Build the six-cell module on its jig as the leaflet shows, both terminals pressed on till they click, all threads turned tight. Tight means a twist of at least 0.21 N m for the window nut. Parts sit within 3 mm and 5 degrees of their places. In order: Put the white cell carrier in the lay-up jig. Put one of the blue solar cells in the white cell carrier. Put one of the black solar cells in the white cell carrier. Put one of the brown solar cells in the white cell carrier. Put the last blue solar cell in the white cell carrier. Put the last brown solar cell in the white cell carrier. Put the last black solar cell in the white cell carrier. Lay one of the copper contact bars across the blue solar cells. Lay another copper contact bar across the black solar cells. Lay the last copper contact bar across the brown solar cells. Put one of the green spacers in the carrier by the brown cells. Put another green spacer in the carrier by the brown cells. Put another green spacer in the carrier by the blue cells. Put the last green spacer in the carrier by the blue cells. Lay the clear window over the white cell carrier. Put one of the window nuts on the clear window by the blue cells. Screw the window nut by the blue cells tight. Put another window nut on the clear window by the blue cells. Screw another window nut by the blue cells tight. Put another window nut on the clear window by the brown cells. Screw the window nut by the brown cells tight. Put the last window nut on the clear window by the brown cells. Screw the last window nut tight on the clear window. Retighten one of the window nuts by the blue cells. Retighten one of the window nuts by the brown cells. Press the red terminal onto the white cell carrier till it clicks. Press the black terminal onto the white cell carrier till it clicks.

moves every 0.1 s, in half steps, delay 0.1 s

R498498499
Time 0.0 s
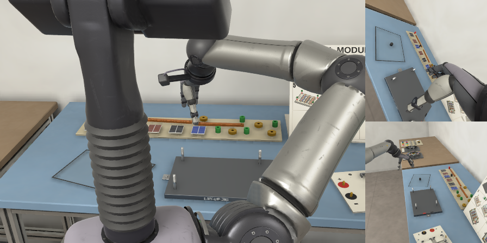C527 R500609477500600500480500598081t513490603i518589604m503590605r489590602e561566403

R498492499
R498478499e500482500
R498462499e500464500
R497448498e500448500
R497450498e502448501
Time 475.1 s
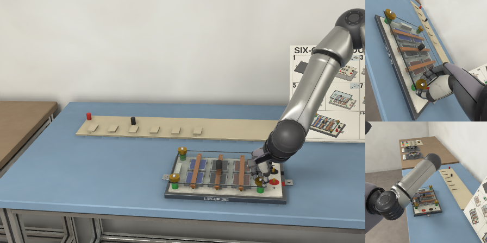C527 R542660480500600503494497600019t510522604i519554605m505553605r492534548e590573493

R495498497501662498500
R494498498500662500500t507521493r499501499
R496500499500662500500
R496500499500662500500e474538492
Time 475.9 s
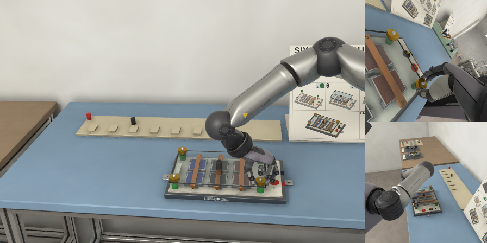C527 R541661480503600499598497479019t512524604i520556605m505554605r491536547e581586491

R499500504500664500500
R499500504500664500500
R501500503500664500500
R502498504500664500500
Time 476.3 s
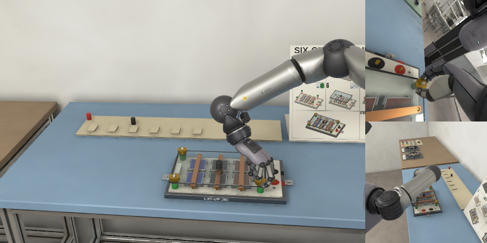C527 R541661480502600498557497418019t513524604i521556605m506554605r491536547e592588498

R503498502498664499500
R503498502497660501500
R503498499497642501500
R503498499499620502500t506520493i498488496
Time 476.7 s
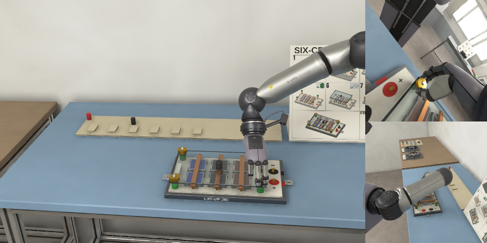C527 R541661480500600497476497403019t513524604i521556605m506554605r491536547e610585504

R503498499499594502500
R501498498499572502500
R502498497499546502500
R502498497
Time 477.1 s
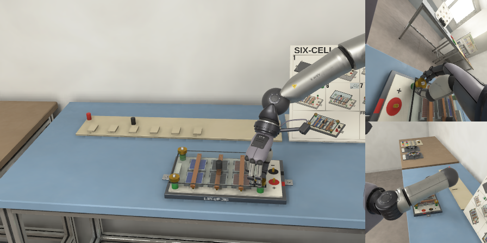C527 R541661480498600497437496422019t514523604i521556605m506554605r491536547e619581504

hold
hold
hold
R502498497500494500500t504515495i498491497m499494497
R502498497500482500500t501505499i499497499m500498499
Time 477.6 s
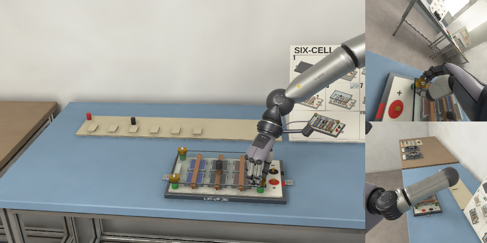C527 R541661480497600497434496425019t514523604i520556605m505554605r491536547e620580504

R501498498500460500500t500499500i500501500m500501500
R499500497500434500500t500498500i500502500m501502500
R499500497500402500500t500497500i500503500m500503500
R499500497500374500500t500496500i500503500m500504500
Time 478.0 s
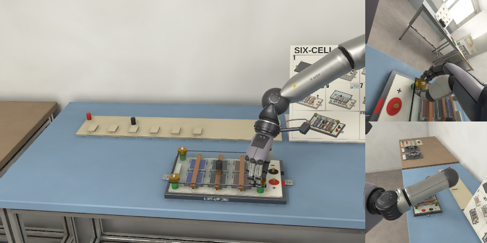C527 R542661480498600497452496412024t513521604i520559605m505557605r491536547e615584504

R499500497500358500500t499495500i500503500m500505500r500499504
R497500498500350500500t499495500i500501500
R495500497500346500500m500502500r500499505
R495500497500346500500t499497501r501499504
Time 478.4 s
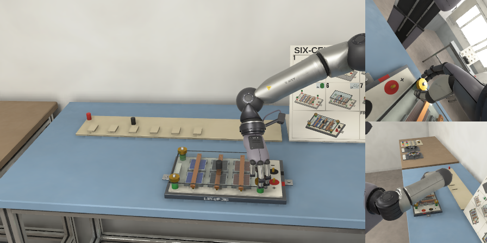C527 R542661480501600497524497403032t514517604i520561605m505562605r491535551e598589501

R498500496500344500500t498498501r501499504
R498500496500352500500
R497500498501392498500
R497500498501436498500
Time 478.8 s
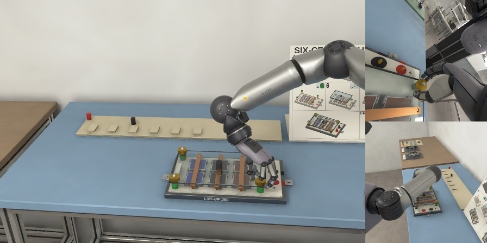C527 R542660480502600498587497451033t513516605i520561605m505562605r492534555e585588494

Rt498500500
hold
hold
hold
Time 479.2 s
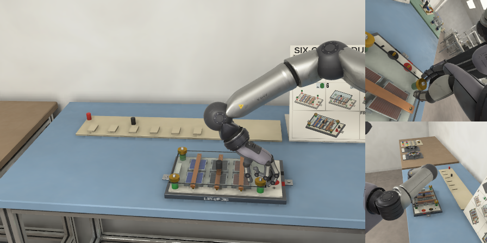C527 R541660480503600499595497468033t512516605i520561605m505562605r492534555e583588492

Rt499501500
hold
Rt499501499
hold
hold
Rt500501500
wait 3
R501500498
hold
hold
R504502498t501505500i500495500m500495500
hold
R505502496i500495500m500495500
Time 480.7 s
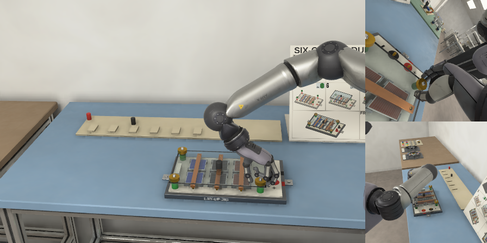C527 R541661480503600499595497468028t512518604i520559605m505559605r492534555e583588493

Rt500504500i500495500m500495500
Rt500504500i500495500m500495500
R501502498t501500500i500499500m500499500
Rt501513497i499494498m500495497r500500499
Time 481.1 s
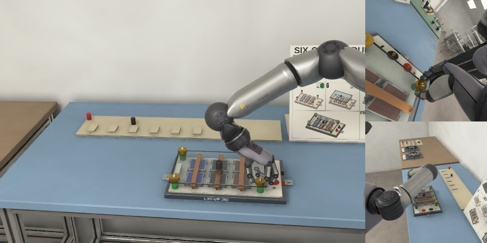C527 R542661480503600499595497468022t512520604i520554606m505555605r492534555e583588493

Rt503525492i498489496m499489495r500500498
Rt504533486i497484494m499485493r500500497
R501500498498502499500
Rt504531487i497483494m500483493r500500498
Rr500500498
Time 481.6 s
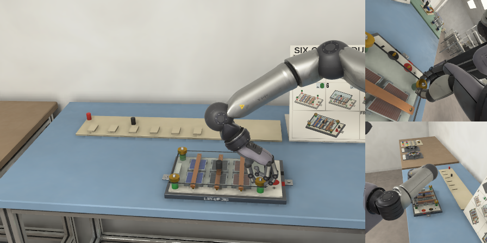C527 R542661480503600499595497468019t513523604i520553605m505554605r492534552e583588493

R502500497500506500500r500500498
R501500496501512498500
R499502497501516498500t503532486r500500498
R499502497500516500500
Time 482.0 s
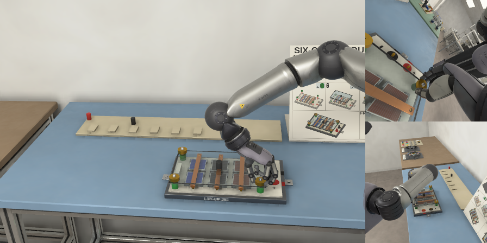C527 R542661480503600499593496465019t513522604i520553605m506554605r492534550e584588493

R501500498500518500500
R501500496500518500500m498484492r500501499
R501500496500518500500
R501500496500518500500
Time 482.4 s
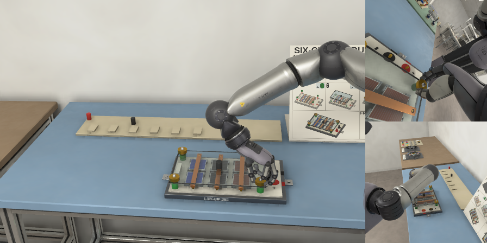C527 R542661480503600498589496455018t511522604i520552605m504554605r492535548e585588494

R501500496500518500500t505532486r499501499
R501500496500518500500
R501500496500518500500
R501500496500518500500
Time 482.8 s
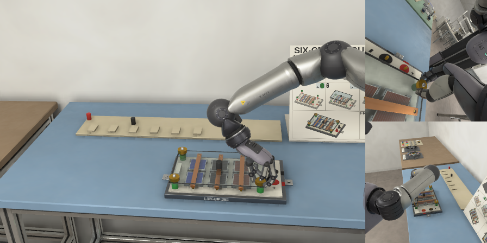C527 R542661480503600498585497448018t512522604i520552605m504554605r491535547e586589495

R501500496500516500500
R501500496500516500500
R501500496500516500500
R501500496500518500500
